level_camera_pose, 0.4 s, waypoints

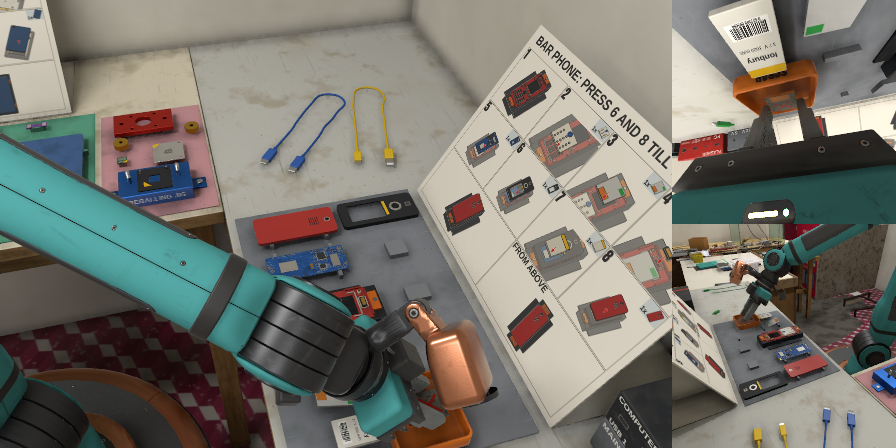R 103 613 358, 60 78 18, -27 -1 96, 35. Camera 649, 1 69 72, 100 -1 0
R526653340560578518473499596035

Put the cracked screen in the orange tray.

R526657340560578518473499596028
